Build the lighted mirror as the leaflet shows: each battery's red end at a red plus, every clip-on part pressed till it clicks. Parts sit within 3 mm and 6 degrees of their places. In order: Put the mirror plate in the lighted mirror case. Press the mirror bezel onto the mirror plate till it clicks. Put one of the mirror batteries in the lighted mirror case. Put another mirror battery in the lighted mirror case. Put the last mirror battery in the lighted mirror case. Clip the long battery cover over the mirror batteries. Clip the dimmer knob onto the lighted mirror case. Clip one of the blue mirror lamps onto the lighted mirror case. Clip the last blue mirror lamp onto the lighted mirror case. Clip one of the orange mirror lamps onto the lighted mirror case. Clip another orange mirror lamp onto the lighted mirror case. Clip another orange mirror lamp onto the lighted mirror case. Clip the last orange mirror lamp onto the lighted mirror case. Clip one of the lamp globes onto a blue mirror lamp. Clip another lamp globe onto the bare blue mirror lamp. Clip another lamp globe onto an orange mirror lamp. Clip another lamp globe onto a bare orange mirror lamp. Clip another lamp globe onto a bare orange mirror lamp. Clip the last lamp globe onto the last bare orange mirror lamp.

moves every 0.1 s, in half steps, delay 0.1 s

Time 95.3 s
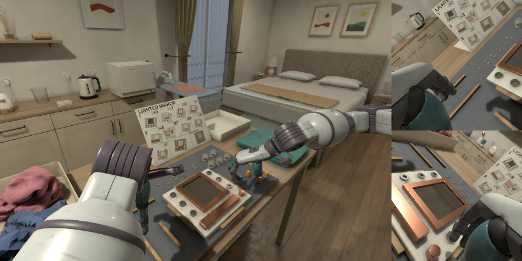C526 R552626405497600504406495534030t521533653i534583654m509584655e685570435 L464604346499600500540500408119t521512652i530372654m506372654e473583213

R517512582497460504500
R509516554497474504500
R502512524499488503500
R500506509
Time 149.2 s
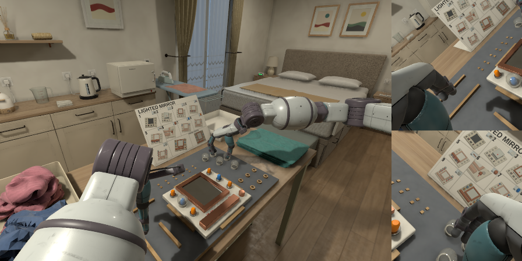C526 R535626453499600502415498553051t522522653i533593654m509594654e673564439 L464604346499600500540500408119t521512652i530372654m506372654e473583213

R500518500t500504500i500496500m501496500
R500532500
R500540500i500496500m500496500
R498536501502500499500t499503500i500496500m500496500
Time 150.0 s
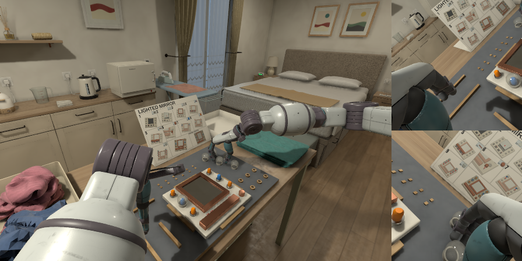C526 R535634453499600502415498552037t521528653i533585654m509586654e672568438 L464604346499600500540500408119t521512652i530372654m506372654e473583213

Rt500503500i500496500m500496500
Rt500499500i500501500m500496500
Rt500503500i500499500m500499500
Rt501511498i500496499m499497499
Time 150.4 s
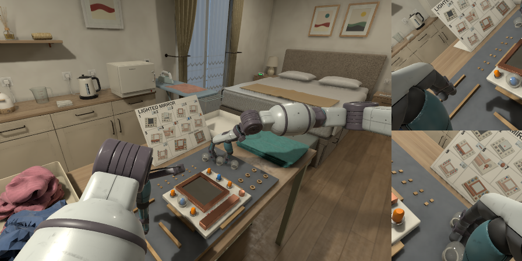C526 R535634453499600502415498552034t521528653i533583654m509582654e672568438 L464604346499600500540500408119t521512652i530372654m506372654e473583213

Rt501517496i499493498m499495497
Rt501512498i499495499m499495498
R500498500t501515497i499492498m500492497
R500482500500502500500t501517496i499490498m500491497
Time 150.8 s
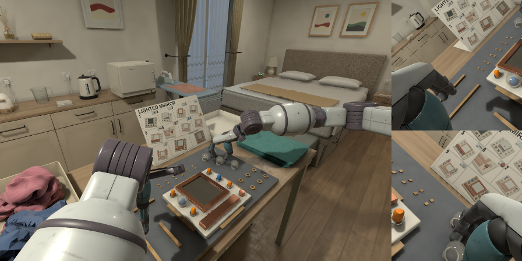C526 R535634453499600502415498552031t521531653i533583654m509583654e672568438 L464604346499600500540500408119t521512652i530372654m506372654e473583213

R499464494500506500500t501518496
R496454463500522500500t501519495i499490497m500490497e487488505
R491456430499542498500t502520495e464498506
R486456412499554498500t502522495i499489497e441508505
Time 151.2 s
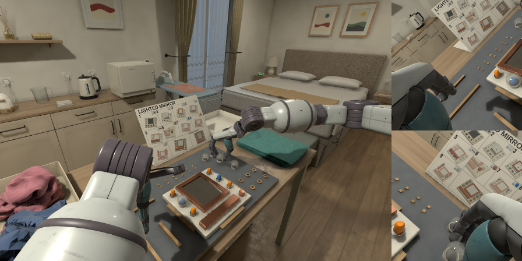C526 R534628450499600502419498558030t521531653i534582654m509582654e672567439 L464604346499600500540500408119t521512652i530372654m506372654e473583213

R484454408502556499500t502524493i498488497m499489496e422512504
R486454407502558499500t503525493m499488496e405512502
R487458409501558497500e394514498
R488474415500552496500e392518490
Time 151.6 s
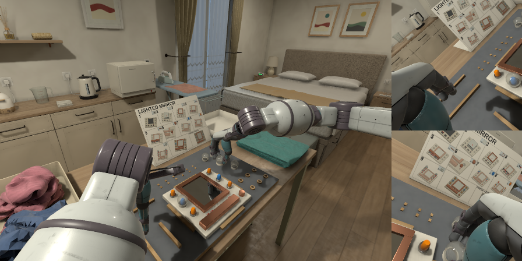C526 R531619431499600502448497585030t521532653i534581654m509582654e658569439 L464604346499600500540500408119t521512652i530372654m506372654e473583213

R489496426500544496500e403524485
R493520454501528497500
R497538481501512497500
R501544497
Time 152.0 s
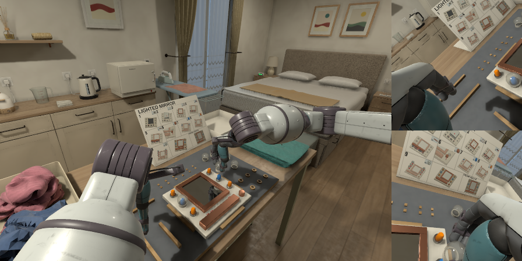C526 R529618417500600503477497597030t521532653i534582654m509582654e640573437 L464604346499600500540500408119t521512652i530372654m506372654e473583213

R500542500
R500536500
R499526498
R499514498
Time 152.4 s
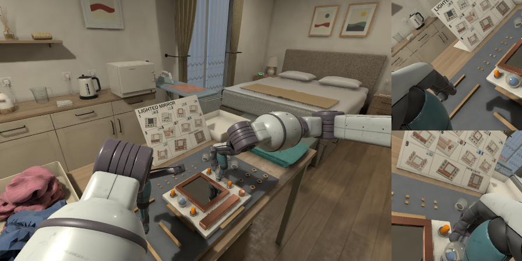C526 R529626417501600503477498597030t521532653i534582654m509582654e640578436 L464604346499600500540500408119t521512652i530372654m506372654e473583213

hold
hold
hold
R503500501498500501500
hold
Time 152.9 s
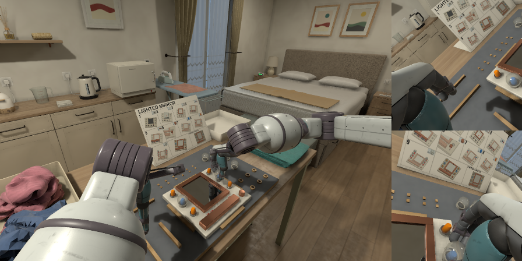C526 R529627417501600503477498597030t521532653i534582654m509582654e640579435 L464604346499600500540500408119t521512652i530372654m506372654e473583213

R501502502497500499500e502494504
R500504500
R500506500
R500510500
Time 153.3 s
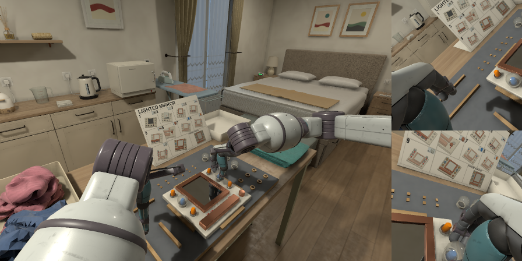C526 R530627417501600501477499597030t521532653i534582654m509582654e641578436 L464604346499600500540500408119t521512652i530372654m506372654e473583213

R500516500
R500520500
R501522502
R501526502
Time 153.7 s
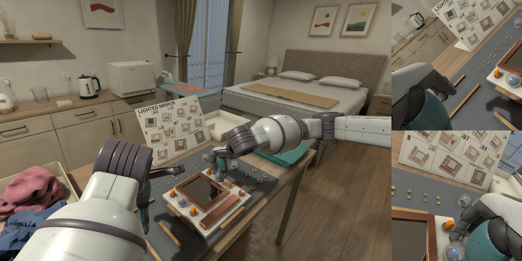C526 R530629417501600501477499597030t521532653i534581654m509582654e641579435 L464604346499600500540500408119t521512652i530372654m506372654e473583213

R501528502
hold
hold
R500512500t501513497i499494498m500494498
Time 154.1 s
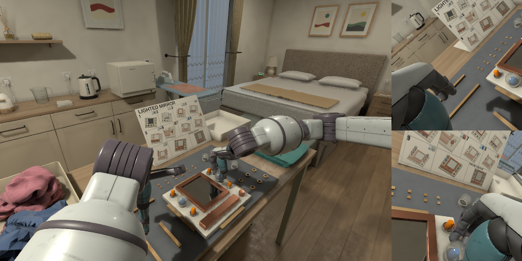C526 R530630417500600502477498597029t521531653i534581654m509581654e641580435 L465604346499600500540500408119t521512652i530372654m506372654e473583213

R500502500500500500500t500501500i500500501m500499500
R500502500t500499500i500501500m500501500
hold
Rt500500499m500501500
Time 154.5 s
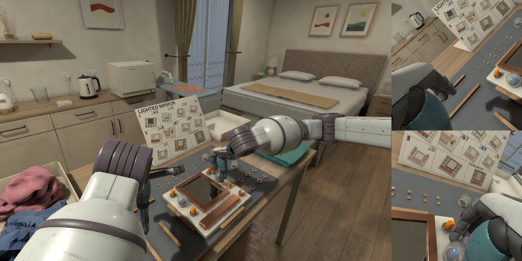C526 R530630417500600502477498597033t521529653i534583655m509583654e641580435 L464604346499600500540500408119t521512652i530372654m506372654e473583213

R500498500t500499500i500501500m500501500
R500478500t500495500i500505500m500505500e496484505
R499454503500498500500t500491500i500511500m500511500e496472509
R494436522500486500500t500494500e510458515
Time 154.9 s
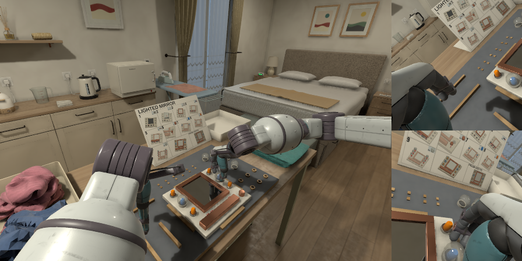C526 R529627417500600502477498597039t521527653i534586655m509586654e641579435 L464604346499600500540500408119t521512652i530372654m506372654e473583213

R488438545500470500500i500505500m500505500
R479468575500450500500
R474504594500434500500t500501500
R472526607498428501500e571476509
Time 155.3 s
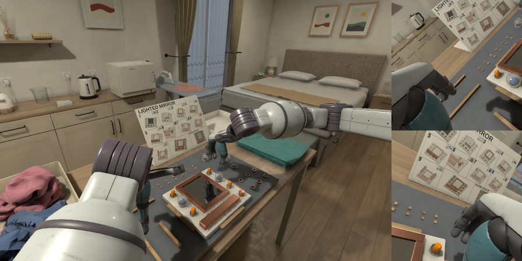C526 R527617425500600502458498591051t521522653i534594655m509594654e647571439 L464604346499600500540500408119t521512652i530372654m506372654e473583213

R471526609499428503500e556476506
R471524605500428504500e539482504
R472524599500432504500e518478504
R477522583498444505500e503476505
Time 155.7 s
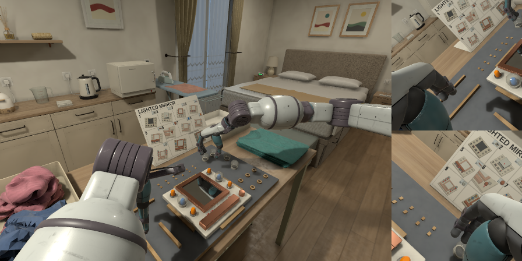C526 R520623449501600502415500552050t521523653i534593655m509593654e657566440 L464604346499600500540500408119t521512652i530372654m506372654e473583213

R482512567498460505500
R491510537500478504500
hold
R501500502501498502500
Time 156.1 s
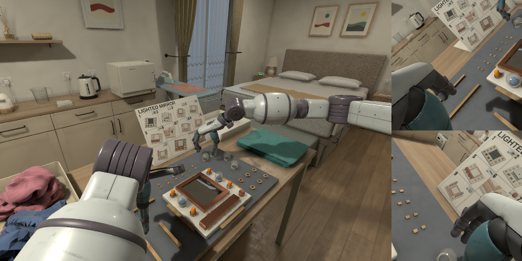C526 R517626460500600501405499530050t521523653i534593655m509593654e656563441 L464604346499600500540500408119t521512652i530372654m506372654e473583213

hold
R500502500
hold
hold
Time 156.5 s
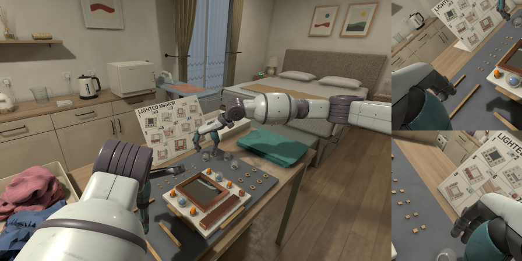C526 R517626460499600501404498529050t521523653i534593655m509593654e656563441 L464604346499600500540500408119t521512652i530372654m506372654e473583213

hold
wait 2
R500518500t500502500i500497500m500498500
R500534500t500504500i500495500m500496500
R500544500m500496500
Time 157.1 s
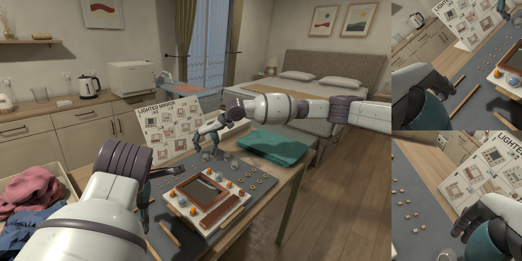C526 R517626460499600502404498529050t521523653i534593655m509593654e656563441 L464604346499600500540500408119t521512652i530372654m506372654e473583213

R498538501t500503500i500495500m500496500
R500522500t500503500i500495500m500496500
R500506500i500495500m500496500
R502500499t500503500i500495500m500496500
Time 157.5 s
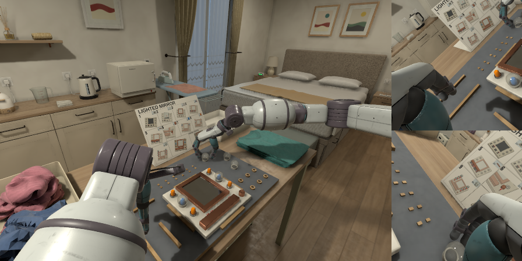C526 R517634461499600501404499529040t521527653i534586655m509588654e655567440 L464604346499600500540500408119t521512652i530372654m506372654e473583213

Rt500503500i500495500m500496500
Rt500499500i499500500m500496500
Ri500501500m500496500
Rt500503500i499497500m500499500
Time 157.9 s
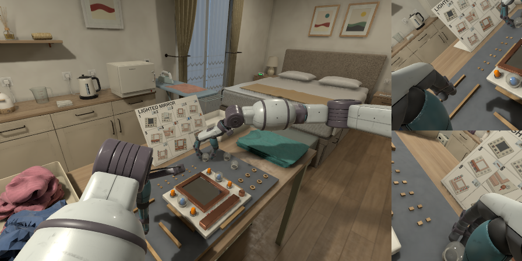C526 R517634460499600501404498529034t521528653i534583655m509583654e655567440 L464604346499600500540500408119t521512652i530372654m506372654e473583213

Rt501512499i500493499m500498499
Rt501512498
Rt501510498i500495499
R498498501t501512497i499493498m500495498
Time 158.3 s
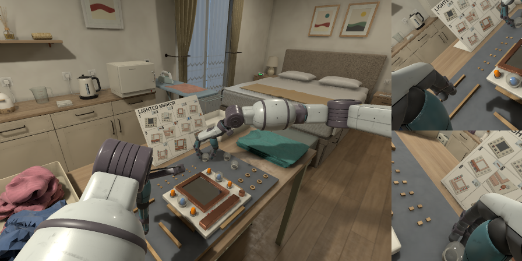C526 R517634460499600501404498529033t521529653i534582655m509583654e655567440 L464604346499600500540500408119t521512652i530372654m506372654e473583213

R497482499t502517496i498491497m500493497
R494464489t502518496i498490497m500492497
R480460459500496500500t502520495i498489497m500491497e489482504
R464468426500492500500e471488502
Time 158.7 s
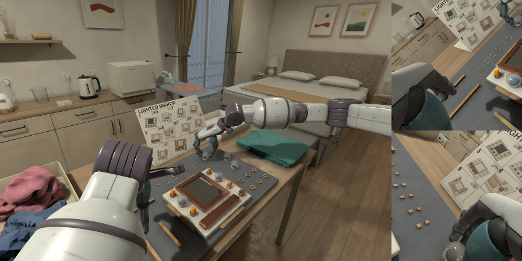C526 R517631460499600501404498529031t521530653i534581655m509582654e655566440 L464604346499600500540500408119t521512652i530372654m506372654e473583213

R455474409500492500500t503521495e462494500
R451476406500492500500i499488497m499491497e456498499
R451476406499492498500t503524494i498487497m499489497e451498497
R454474407499492498500t503526493i498486496m499488496e448498496
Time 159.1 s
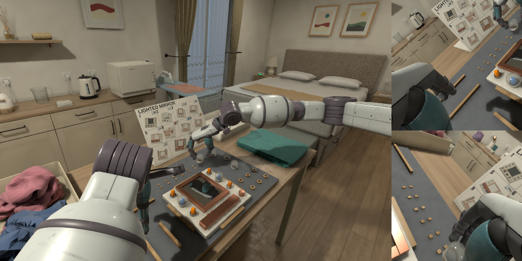C526 R508625443498600501403498524031t521530653i534581655m509582654e648564440 L464604346499600500540500408119t521512652i530372654m506372654e473583213

R454474407500492500500e447498495
R453478405500490500500e444498494
R451476406500490500500t504526493e441496491
R453476405500492500500e437496489
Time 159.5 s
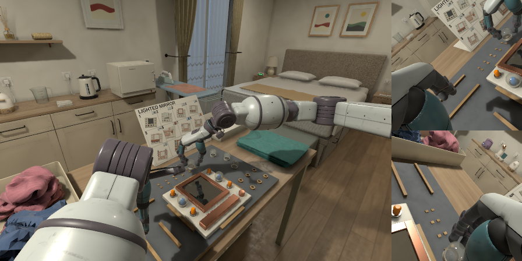C526 R498619423499600501402499518030t521530653i534580655m509582654e637563439 L464604346499600500540500408119t521512652i530372654m506372654e473583213

R453474405500492500500e436496487
R454476407498492501500e434496484
R457490412498492501500e438502482
R462502425500492500500
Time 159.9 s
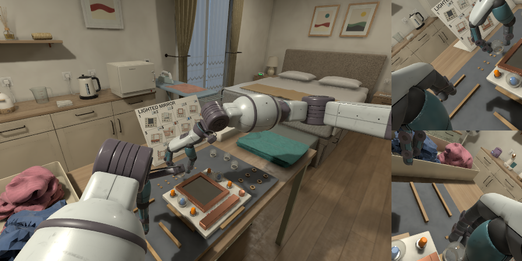C526 R488615403499600501401499512030t521530653i534580655m509582654e623563437 L464604346499600500540500408119t521512652i530372654m506372654e473583213

R476526452
R489540481
R499548498
R501544502
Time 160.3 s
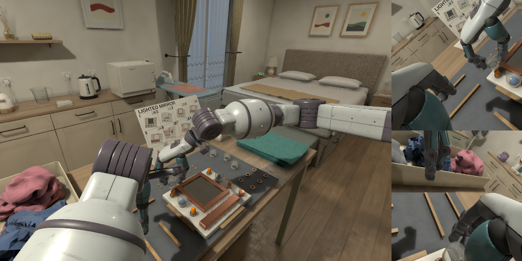C526 R482619392499600501400499508030t521530653i534580655m509582654e615566433 L464604346499600500540500408119t521512652i530372654m506372654e473583213

R500536500
R499528498
R499514498
hold
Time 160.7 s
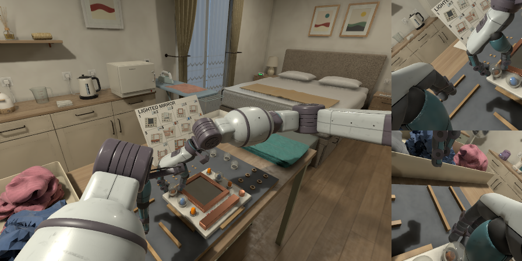C526 R482626393499600501400499508030t521530653i534580655m509582654e616570432 L464604346499600500540500408119t521512652i530372654m506372654e473583213

hold
hold
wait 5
R498502501
R498506501e496494500
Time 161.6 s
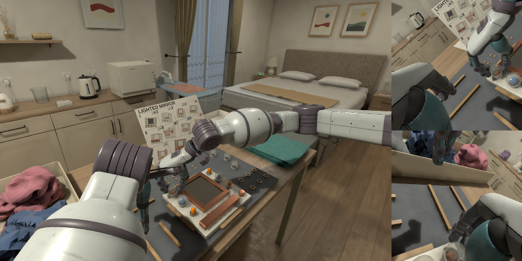C526 R482627392499600501400499508030t521530653i534580655m509582654e616571432 L464604346499600500540500408119t521512652i530372654m506372654e473583213

R500512500
R500514500
R500520500
R500522500
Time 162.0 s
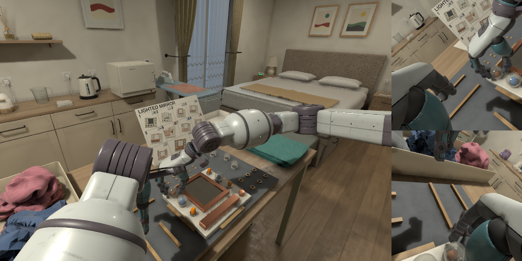C526 R482630392499600501400499508030t521530653i534580655m509581654e616571432 L464604346499600500540500408119t521512652i530372654m506372654e473583213

R501526502
R501526502501500497500
hold
hold
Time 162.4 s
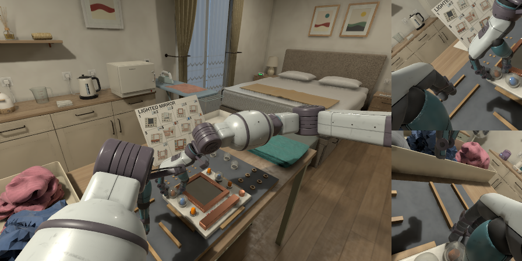C526 R482630392498600501400498508030t521530653i534580655m509581654e616572432 L465604346499600500540500408119t521512652i530372654m506372654e473583213

hold
R499512503500500500500t502520495i498490497m500492497
R498502501t501507499i499497499m500497499
R498500501t500499500i500501500m500501500
hold
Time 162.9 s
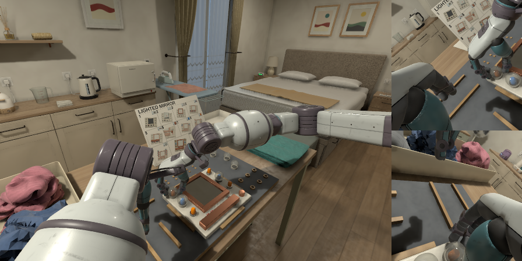C526 R482630392499600502400499508032t521529653i534581655m509582654e615572432 L465604346499600500540500408119t521512652i530372654m506372654e473583213

Ri500501500m500501500
R500498500t500500499i500501500m500501500
R500480500t500498500i500503500m500503500
R502456504t500494500i500509500m500508500
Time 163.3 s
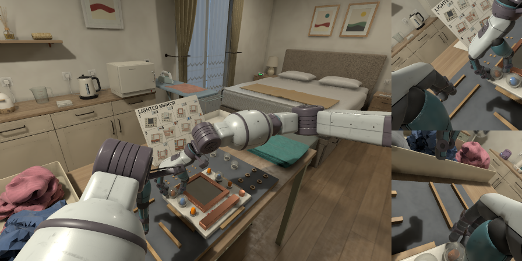C526 R482630392499600502400499508035t521527653i534582655m509583654e615571432 L464604346499600500540500408119t521512652i530372654m506372654e473583213

R516434512t501493500i500511500m500509500e516460516
R533430523t501496500i500508500
R558454544t501500500m500503501
R577490558
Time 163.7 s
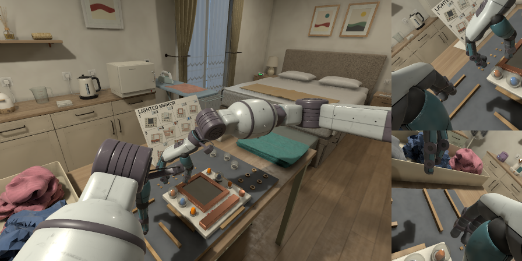C526 R485618395499600502400498508051t521521653i534592655m509592654e619565435 L464604346499600500540500408119t521512652i530372654m506372654e473583213

R586512567e600496525
R586512567e600492521
R585510568e602490515
R586510565e601492509
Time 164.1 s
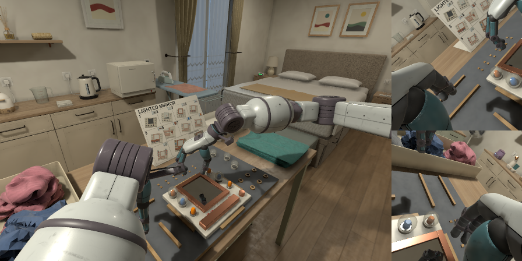C526 R502618408498600502400498508050t522523653i534593655m509593655e638563440 L465604346499600500540500408119t521512652i530372654m506372654e473583213

R586512565e599492505
R586514565e595490503
R586514567e595488498
R586510567498500501500e595488494
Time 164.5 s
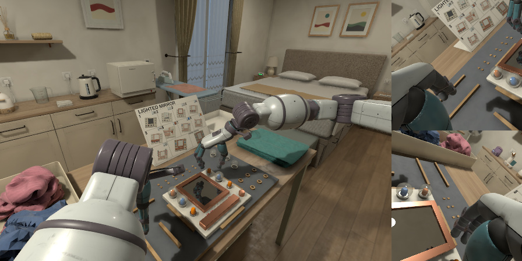C526 R520620421499600502400498508050t522523653i534593655m509593655e659562441 L464604346499600500540500408119t521512652i530372654m506372654e473583213

R586510565e593486490
R586512565e586486487
R584512566e583486485
R579514562e573488483
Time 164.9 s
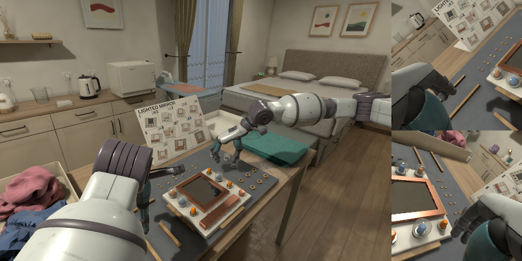C526 R541622436498600501400498508050t522523653i534593655m509593655e679559439 L464604346499600500540500408119t521512652i530372654m506372654e473583213

R560518547e552492487
R537516530
R516516512
hold
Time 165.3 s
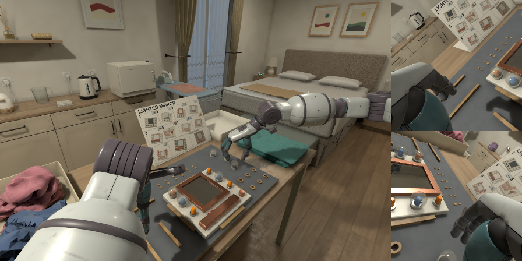C526 R552626445498600501400498508050t522523653i534593655m509593655e691557436 L465604346499600500540500408119t521512652i530372654m506372654e473583213

hold
R500500500
R500502500t500502500i500498500m500498500
R500516500t500505500i500495500m500495500
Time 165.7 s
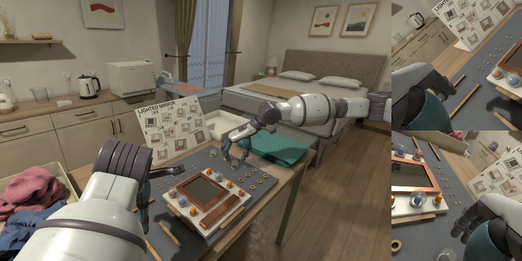C526 R552626445498600501400498508050t522523653i534593655m509593655e691557436 L464604346499600500540500408119t521512652i530372654m506372654e473583213

R500532500i500495500m500495500
R500540500t500504500i500495500m500495500
R500536500t500503500i500495500m500495500
R500522500t500503500i500495500m500495500
